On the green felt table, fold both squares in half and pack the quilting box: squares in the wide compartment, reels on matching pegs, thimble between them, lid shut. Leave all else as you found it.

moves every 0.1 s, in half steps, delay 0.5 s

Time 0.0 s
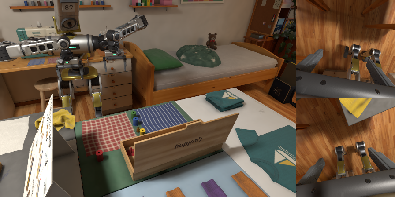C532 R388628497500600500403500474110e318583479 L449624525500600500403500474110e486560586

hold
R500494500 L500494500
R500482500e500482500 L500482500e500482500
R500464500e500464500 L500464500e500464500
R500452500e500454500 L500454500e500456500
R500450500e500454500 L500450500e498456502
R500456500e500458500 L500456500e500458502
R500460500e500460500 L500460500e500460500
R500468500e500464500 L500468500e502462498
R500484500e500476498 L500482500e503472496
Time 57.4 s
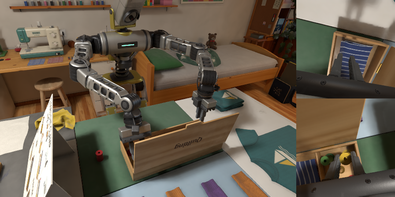C532 R495644369516592464409500459027e429583432 L564639425501600500541500409018e569581497

R500518500
R500524500
R500532500
R500534500
R500530500
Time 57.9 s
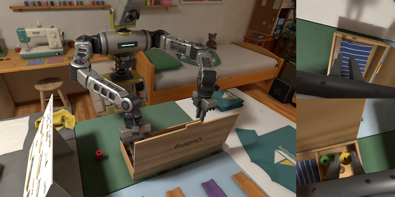C532 R495646370516592464409500459027e429584432 L564639425501600500541500409018e569581497

R500516502
hold
R500500500
hold
hold
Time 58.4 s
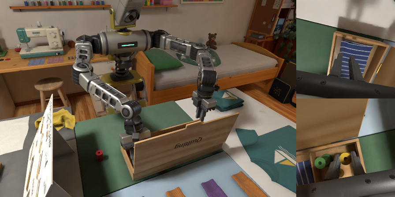C532 R495654370516592464409500459027e431588433 L564639425501600500541500409018e569581497

R500500500500500500510
R500500500500500500505
hold
R500500500
R500494500
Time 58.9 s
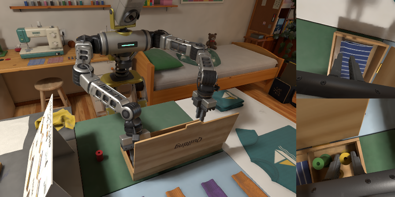C532 R495655370516592464409500459027e431588433 L564639425501600500541500409018e569581497

R500468502
R499440506
R495442532
R491462563502500500500
R488486585
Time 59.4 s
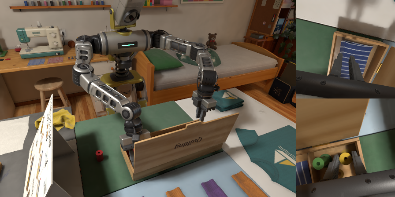C532 R495654370516592464409500459032e430588433 L564639425501600500541500409018e569581497

R489502593502500500500e452478495
R488510597504500503500
R488510599504500503516
R488510599
R488508599504500501500
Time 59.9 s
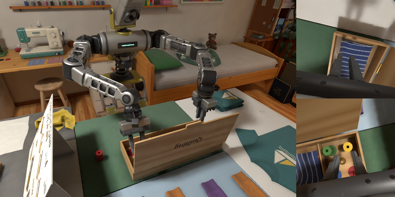C532 R493643382516592464409500459032e419580431 L564639425500600500541500409018e569581497

R488508599
R488510599
R488510597502500502500
R488508597504500503500
R488508599
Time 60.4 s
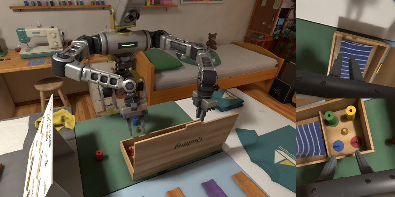C532 R490645409515593466409500459048e411577430 L564639425500600500541500409018e569581497

R489508591
R494506556502500500500
R497502518
hold
hold
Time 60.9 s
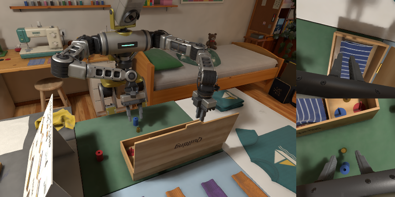C532 R487647436514594468409500459048e413578430 L564639425500600500541500409018e569581497

hold
hold
R503518494
R506538489
R506542487
R506536489
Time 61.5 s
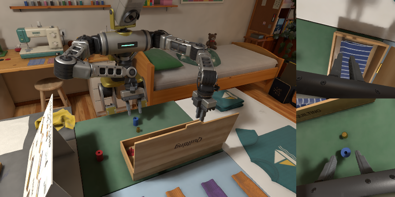C532 R486648443514594468409500459048e414579430 L564639425501600500541500409018e569581497

R503520494
R500508498
hold
hold
R500500500500500500474
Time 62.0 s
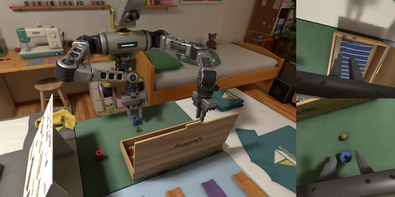C532 R487656441514594469409500459048e416584431 L564639425501600500541500409018e569581497

hold
hold
hold
hold
R500498500500500500492
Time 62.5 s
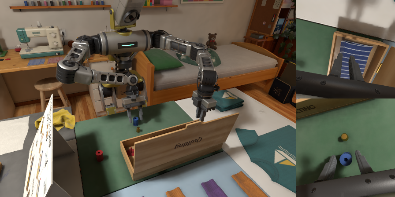C532 R487657440514594469409500459027e416584431 L564639425501600500541500409018e569581497

hold
R500500500
hold
R500494500
R500462500
R501428496
R508422475
R517436450
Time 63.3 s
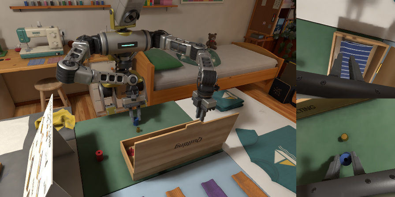C532 R487657440514594469409500459027e416584431 L564639425501600500541500409018e569581497

R525462423
R530486403
R533498394
R533502396
R530502401
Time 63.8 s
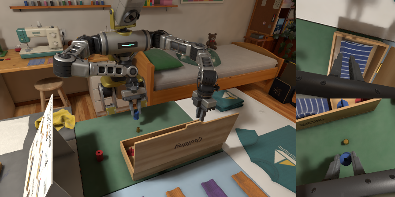C532 R489641435514594469409500459027e414576430 L564639425501600500541500409018e569581497

R529506413
R522520434
R514532456
R507526477
hold
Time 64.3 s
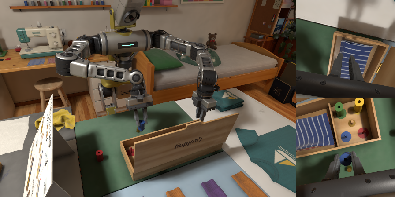C532 R498640405514594469409500459027e418576430 L564639425501600500541500409018e569581497

hold
hold
R500510500
R500520500
R500530502
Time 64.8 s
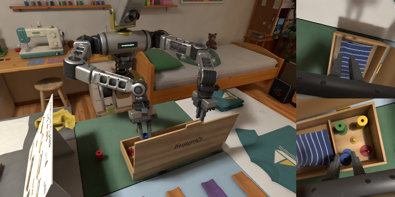C532 R501645397514594469409500459027e424580431 L564639425501600500541500409018e569581497

R500534502
R500534500
R500530500
R500518500
hold
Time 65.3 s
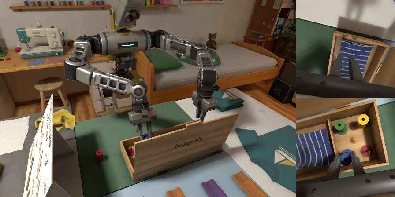C532 R500649397514594469409500459027e424582431 L564639425501600500541500409018e569581497

hold
R500500500500500500510
R500500500500500500505
R498494500
R498468500
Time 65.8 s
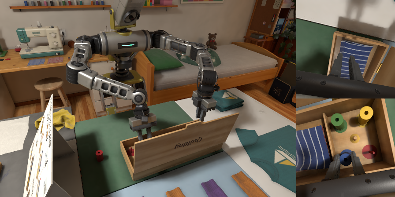C532 R501655397514594469409500459027e425585431 L564639425501600500541500409018e569581497

R494442497
R473442490500508500500
R446460482500516500500
R423482475502520500500e442480496
R413498471502524500500
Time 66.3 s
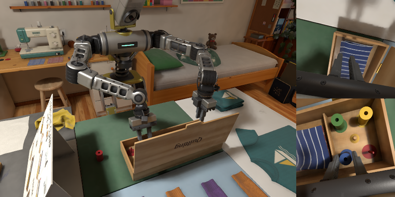C532 R500652397514594469409500459032e424584431 L564639425500600500541500409018e569581497

R409508473500526502500
R407512474500526502516
R406512478500526500500
R406516482500526500500
R406516482500526500500
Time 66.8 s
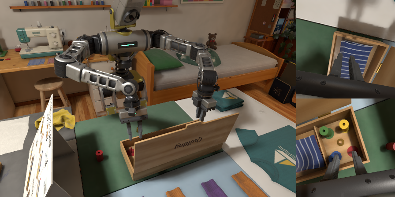C532 R485643392510594467404501473032e412578430 L564639425500600500541500409018e569581497

R413516484500524500500
R447510492500516500500
hold
R500500500
hold
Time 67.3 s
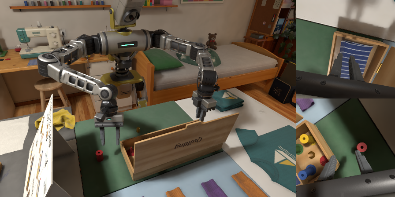C532 R456647385500594466400500500048e394579433 L564639425500600500541500409018e569581497

R500502498
R499518492
R500536486502500502500
R500542486
R500536488
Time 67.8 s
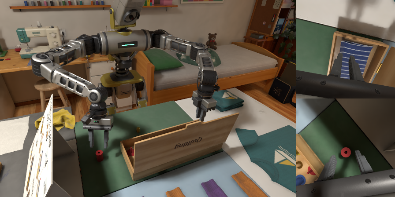C532 R452648385499594466400500505048e390579434 L564639425501600500541500409018e569581497

R499522494
R500508498
hold
R500498500498500500473
hold
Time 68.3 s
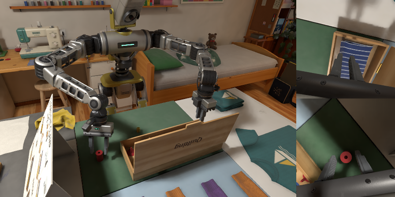C532 R452656382498594466400499505048e393583433 L564639425501600500541500409018e569581497

R500500500500500500500
R500500500
hold
hold
R500462500500500500490
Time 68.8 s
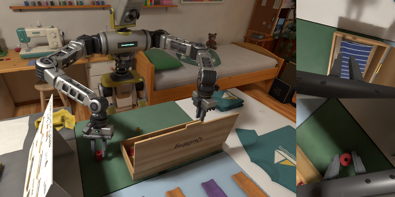C532 R452657382498594466400500505027e393583434 L564639425501600500541500409018e569581497

R504426501500498500500
R520418505500490500500
R539436510500478500500
R557464512500470500500
R566486516500466500500
R570498516500462500500
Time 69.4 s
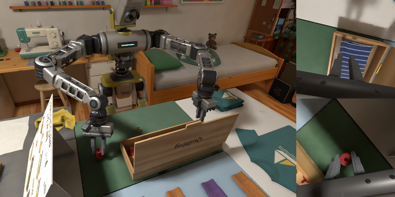C532 R452649382498594466400500504027e392580434 L564639425501600500541500409018e569581497

R570500516500462500500
R574502519500470500500
R576506521500478500500
R562520517500486498500
R541530512
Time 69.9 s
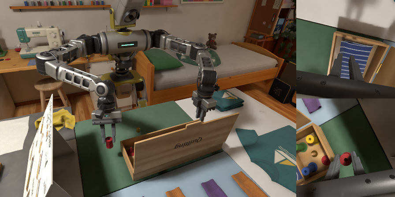C532 R467639385508594467403499476027e398577432 L564639425501600500541500409018e569581497

R520524505
R506508501
hold
hold
R500510500
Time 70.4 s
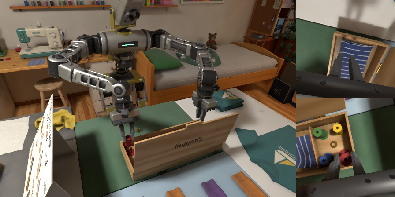C532 R485643390514594469409500459027e410579430 L564639425501600500541500409018e569581497

R500522500
R500532500
R500534498
R500532498
R500528500
